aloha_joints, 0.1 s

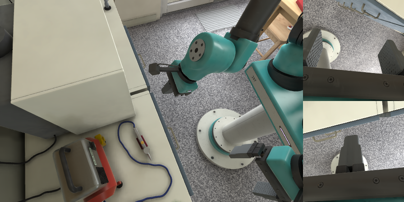R joints -19 34 121 -79 29 -99, 625 -83 965, 42 -5 -90, 10 -99 10, 0. L joints 1 14 126 145 -18 53, 487 193 1004, 41 -13 -90, 38 -87 30, 94. Camera 726 149 1415, -8 -41 -91, -98 18 0
[0.022, 0.245, 2.207, 2.524, -0.313, 0.921, 1.00, -0.339, 0.599, 2.111, -1.377, 0.509, -1.733, 0.00]

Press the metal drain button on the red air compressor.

[0.023, 0.246, 2.207, 2.527, -0.312, 0.918, 1.00, -0.360, 0.703, 2.020, -1.536, 0.554, -1.574, 0.01]
